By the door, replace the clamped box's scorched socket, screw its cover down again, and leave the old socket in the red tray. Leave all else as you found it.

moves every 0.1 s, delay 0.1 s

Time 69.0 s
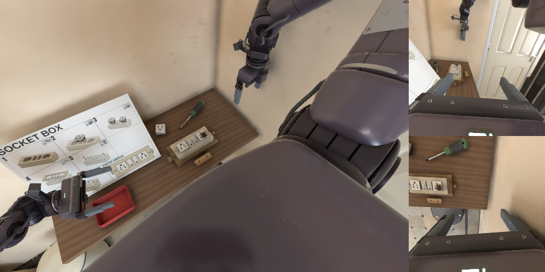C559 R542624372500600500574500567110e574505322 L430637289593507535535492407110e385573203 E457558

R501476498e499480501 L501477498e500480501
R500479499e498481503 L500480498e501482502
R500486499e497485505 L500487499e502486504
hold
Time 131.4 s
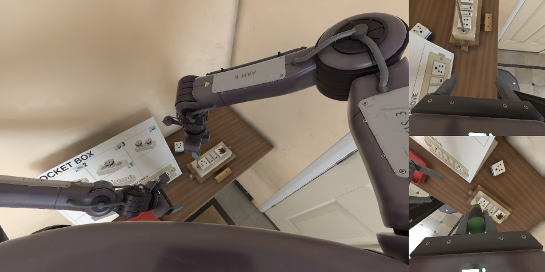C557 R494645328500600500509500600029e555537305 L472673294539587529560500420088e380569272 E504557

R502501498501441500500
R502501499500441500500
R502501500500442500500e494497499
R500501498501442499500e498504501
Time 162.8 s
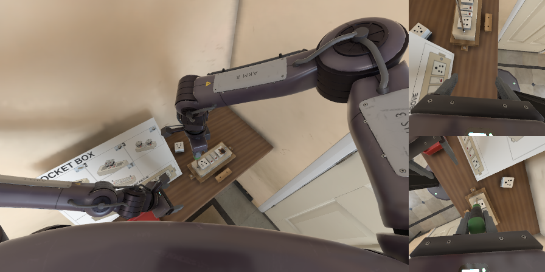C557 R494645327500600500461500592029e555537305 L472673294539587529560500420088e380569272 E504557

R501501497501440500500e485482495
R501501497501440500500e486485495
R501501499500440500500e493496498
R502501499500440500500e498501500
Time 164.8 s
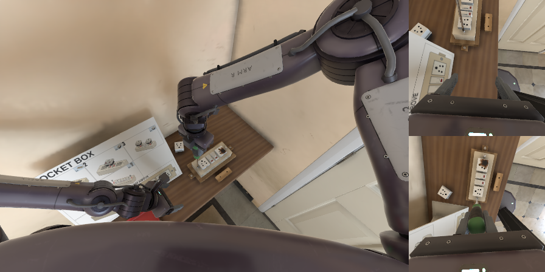C557 R494644328499600500578500438029e550528303 L472673295539587529560500420088e380569272 E504557

R502492499501499500500
R503483503502500500500
R506475508504500500500
R512470516506500501500 L502500499
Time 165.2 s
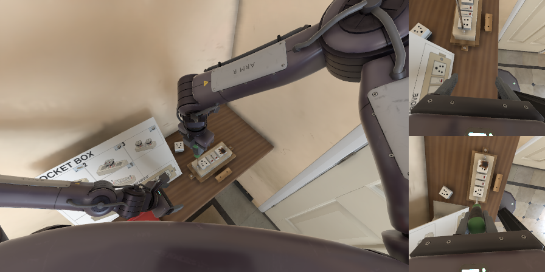C557 R495641328499600501579501438029e551526302 L472673294539587529560500420088e380569271 E504557

R517467527508500502500 L504500502
R522467536510500503500 L510500509
R525468542512500503500 L516500519
R526469542513500503500 L525502529
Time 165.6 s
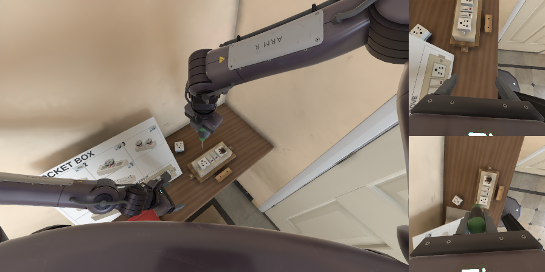C557 R501627340497599513578510439029e559517299 L474673297539587529560500420088e382570274 E504557

R526469542513500503500 L532502538
R525469542512500503500 L537502543
R524470539512500503500 L539502545500499501500e538509537
R522474533511500503500 L540500546e542507535
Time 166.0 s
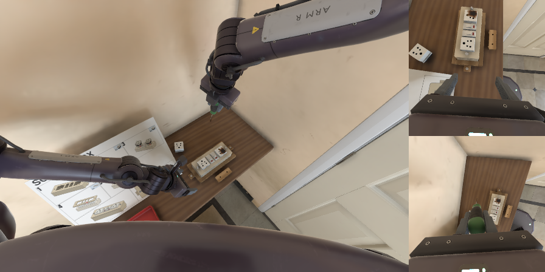C557 R512614359492595531578525442029e568511295 L487674312539587529560500420088e393575286 E504557

R517478527509500502500 L539497545e541505530
R512484519506500501500 L535494541
R508490511503500501500 L528493533
R503494505 L520494524500500500500
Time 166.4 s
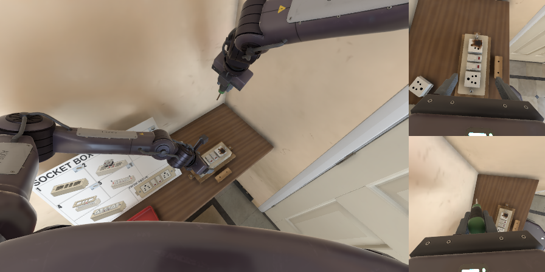C557 R519605371490590543577535446029e573509292 L503674332538588529561500421088e409577299 E504557

R500498499501500500500 L512495514
L505497506
R499499497 L501499501500500500500
hold
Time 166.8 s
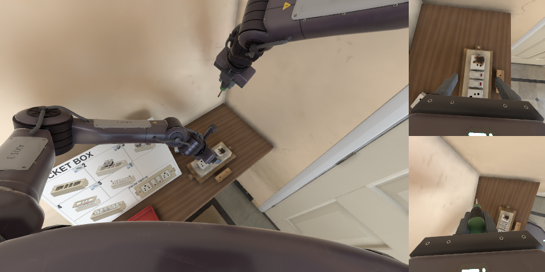C557 R520604373489589544577536447029e574508291 L510672339538588529561500421088e416578302 E504557

L500499499
hold
hold
L500503498
L500507498
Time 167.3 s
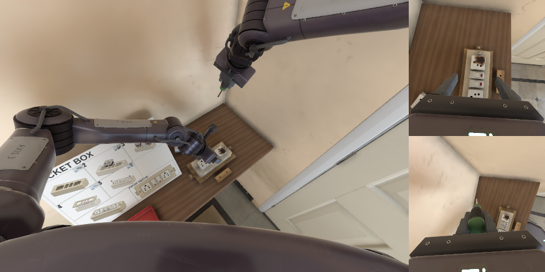C557 R520604373489589544577536447029e574508291 L510672340538588529561500421088e417578303 E504557

L500513498
L500517498
L500518498
L500516499
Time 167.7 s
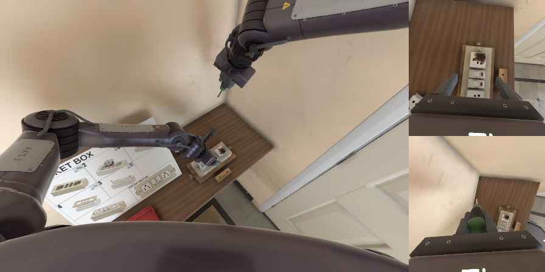C557 R520604373489589544577536447029e574508291 L510678339538588529561500421088e418580302 E504557

L499512498
L500506498
L500502499
hold
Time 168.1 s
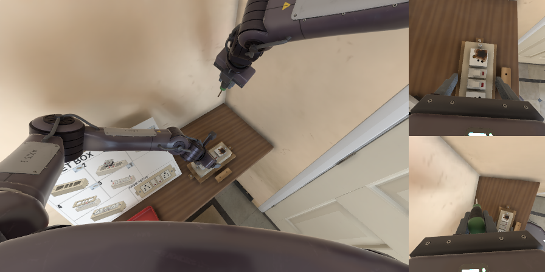C557 R520604373489589544577536447029e574508291 L510683339538588529561500421088e420583301 E504557

hold
L500499499500501500497
hold
hold
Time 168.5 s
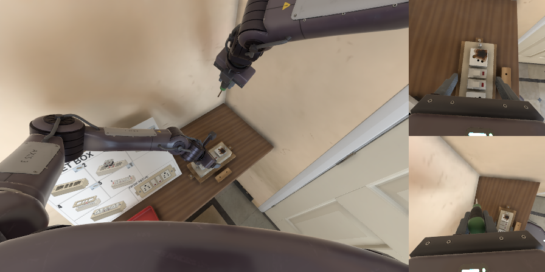C557 R520604373489589544577536447029e574508291 L510683339538588529560500420088e420583301 E504557

hold
hold
L501499498500500500497
hold
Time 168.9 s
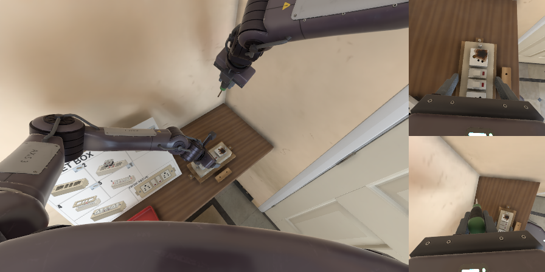C557 R520604373489589544577536447029e574508291 L510683339538588529560500420082e420583301 E504557

L500499499500500500497
hold
L500500499501500500497
hold
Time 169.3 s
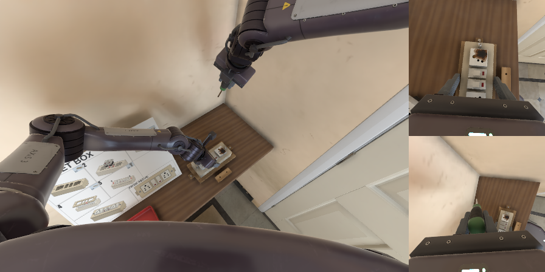C557 R520604373489589544577536447029e574508291 L510683339538588529560500420076e420583301 E504557

L500499498500500500497
L500499499
L500499500500500500497
hold
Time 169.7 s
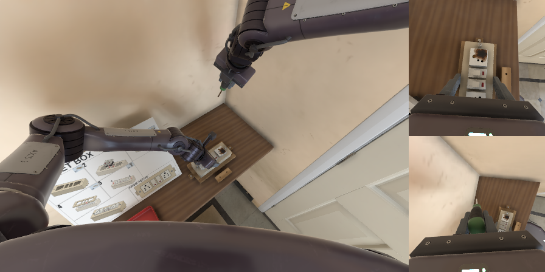C557 R520604373489589544577536447029e574508291 L510683339538588529560500420075e420583301 E504557

hold
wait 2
L500495498500500500497
L500491498
L500485500
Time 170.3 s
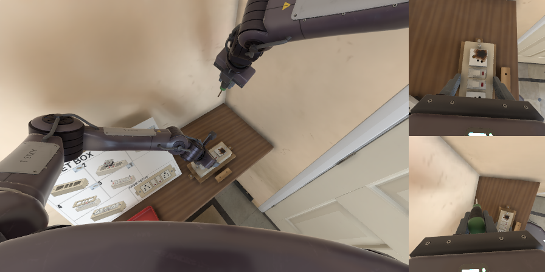C557 R520604373489589544577536447029e574508291 L510682339538588529560500420075e420582301 E504557

L500480502500499500500
L498478509500497500500
L495481517500496501500
L492487530500493501500
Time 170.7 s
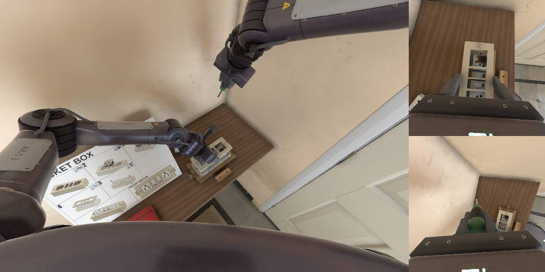C557 R520604373489589544577536447029e574508292 L509674342537588530562500422075e417579302 E504557

R500499499 L491494541500491500500
L490500547500490500500
L489504549500489500500
L490509541500490500500
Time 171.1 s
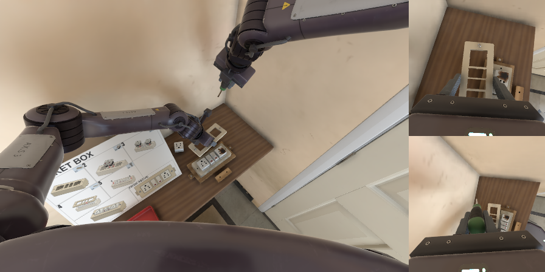C557 R520604373489589544577536447029e574508291 L505673361532588534573500431075e421578304 E504557

L492514530501492500500
L495520517
L498525507501498500500
L499526501
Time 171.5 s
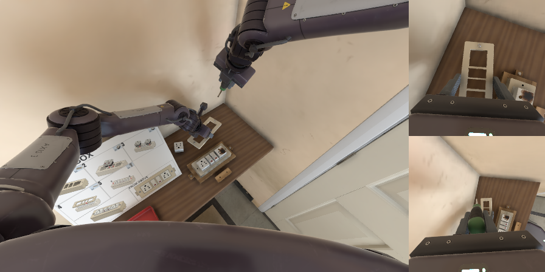C557 R520604372489589544577536447029e574508291 L502681373529588537579500439075e429581305 E504557

L500523499
L500517499
L500511498
L499506498
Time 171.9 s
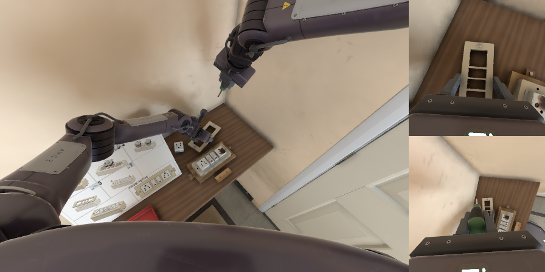C557 R520604373489589544577536447029e574508291 L502690373529588538579500439075e435586304 E504557

L499503498500500500514
hold
hold
hold
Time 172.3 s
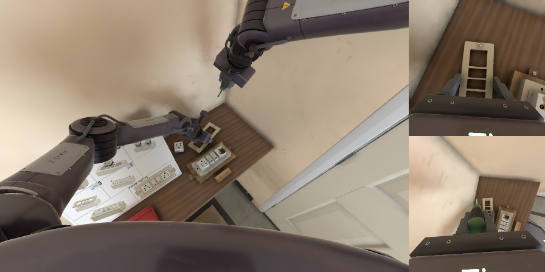C557 R520604372489589544577536447029e574508291 L502692373529588538579500439075e437587303 E504557

L500499499
hold
L500499498
hold
hold
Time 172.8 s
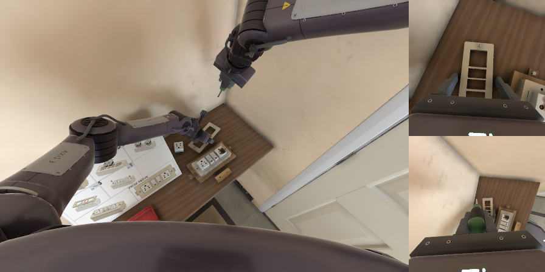C557 R520604373489589544577536447029e574508291 L502692373529588538579500439089e437587303 E504557

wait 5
L500494498
L500488498
L499481499
L500475498500500500470
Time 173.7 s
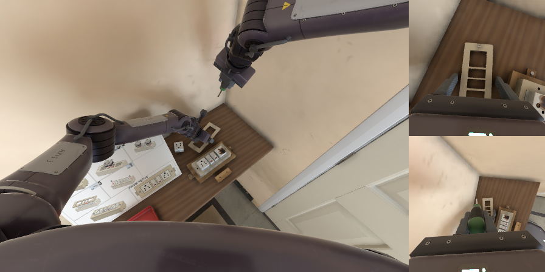C557 R520604373489589544577536447029e574508291 L502689373529588538579500439089e435586303 E504557

L501470497500501500500
L504470493500502500468
L510474485500504501500
L516481476499506501500
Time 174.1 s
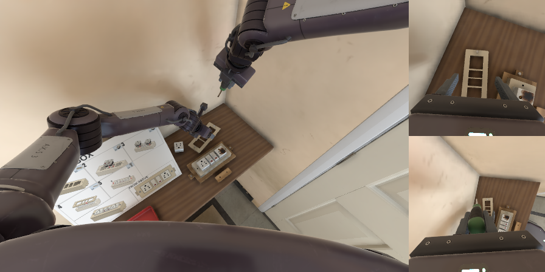C557 R520604373489589544577536447029e574508291 L503678372529588538578500438079e429580305 E504557

L522489466499509501500
L527495460499512501500
L527499460499512501500
L524499465499510501500
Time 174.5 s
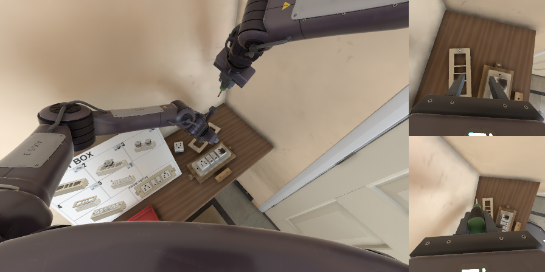C557 R520604373489589544577536447029e574508291 L512672359533589532570501428057e427578306 E504557

L517500474499507500500
L511500483499504500500
L505499491500502500500
L501499497500501500500
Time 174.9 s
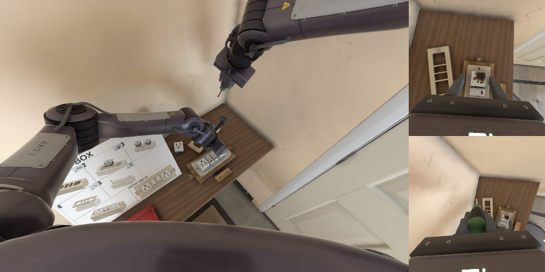C557 R520604373489589544577536447029e574508291 L519673347535589527561500421057e429579306 E504557

hold
L500499499
hold
L500502499
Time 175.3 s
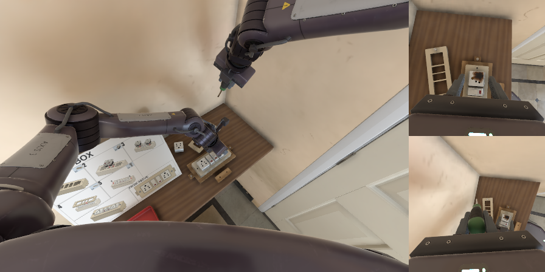C557 R520604373489589544577536447029e574508291 L520672347536589527560500420057e429579306 E504557

L500506499
L500511499
L500515499
L500516499
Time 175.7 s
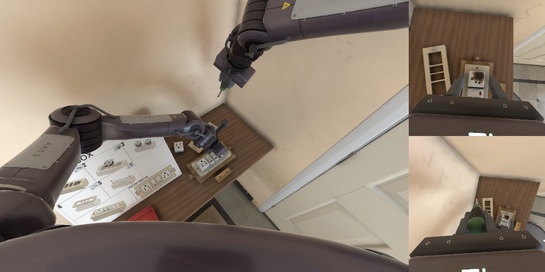C557 R520604373489589544577536447029e574508291 L520676347536589527560500420057e430580306 E504557

L500514499
L500510499
L499506498
L500502499
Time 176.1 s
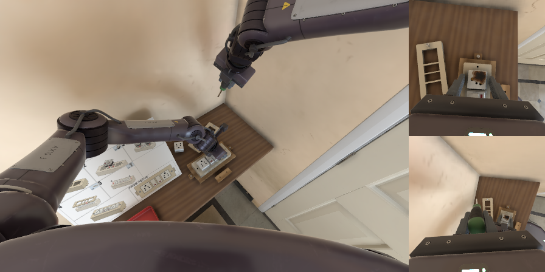C557 R520604373489589544577536447029e574508291 L520682347536589527560500420057e432583305 E504557

hold
L500499499
L500499499500501500460
L500499499500501500460
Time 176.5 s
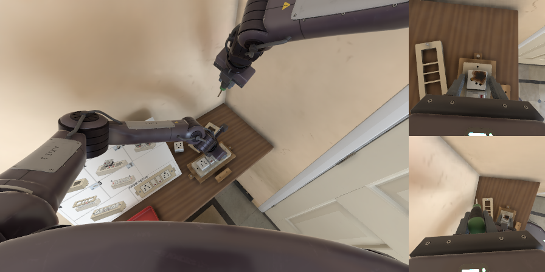C557 R520604373489589544577536447029e574508291 L520683347536589527560500420057e433584305 E504557

L499499499500500500460
L499499498500500500460
L500499499500500500490
L500499499500500500490
L500499499500500500490
hold
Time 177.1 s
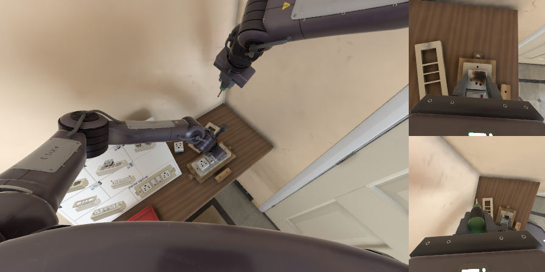C557 R520604373489589544577536447029e574508291 L520683347536590527560500420041e433584305 E504557

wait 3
L500498499
L500497499
L500495499
L500492499
L500489499
L500484499
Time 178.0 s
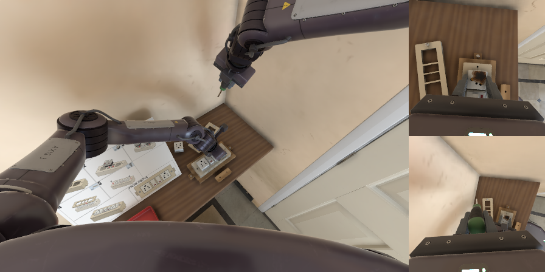C557 R520604372489589544577536447029e574508291 L520682346536590526560500420041e432583304 E504557

L499478498
L499482497
L499483499
L499485500
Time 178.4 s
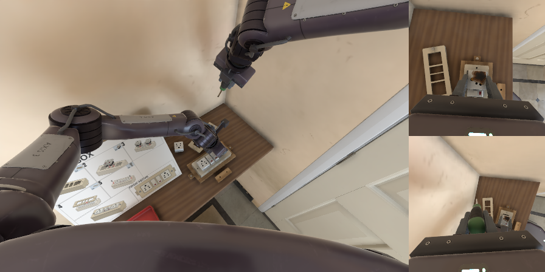C557 R520603373489589544577536447029e574508292 L520674347536589527560500420041e430580306 E504557

L499489499e500493503
L500492498e501494503
L500495498
hold
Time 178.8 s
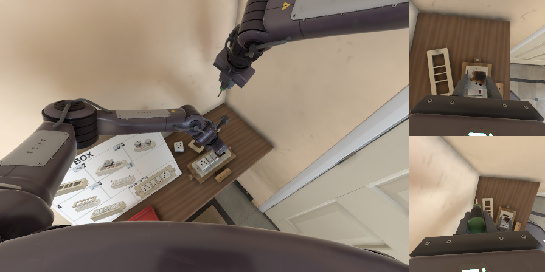C557 R520604373489589544577536447029e574508291 L520670347536590526560500420041e429577307 E504557

hold
hold
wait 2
L495499493
L488499486
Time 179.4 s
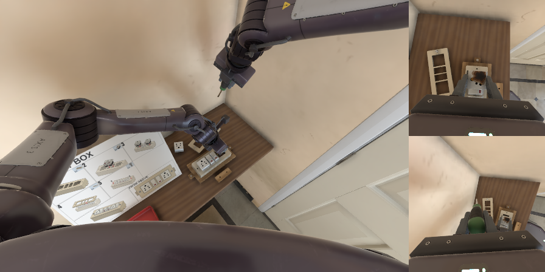C557 R520603373489589544577536447029e574508291 L520670347536590526560500420041e429577307 E504557

L478500478
L470501470500501500500
L462502462
L457502456500501500500
